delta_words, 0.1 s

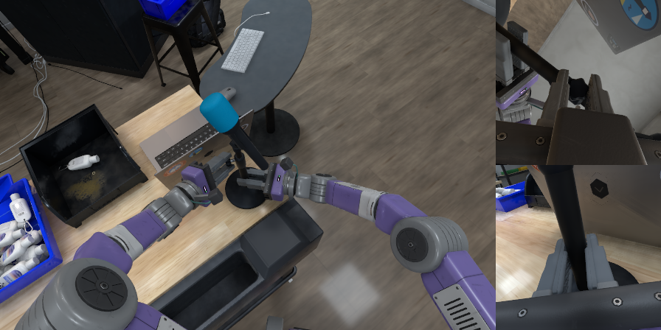R -94 774 369, -97 9 24, 24 0 97, 21. L -123 661 361, 55 34 76, -12 -87 48, 24. Camera 1752, -9 88 47, 99 10 0

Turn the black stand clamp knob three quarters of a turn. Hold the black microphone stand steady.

R right 0 tipaway 0 close 21 L right 2 up 1 away 1 tipaway 16 tipleft 4 close 24
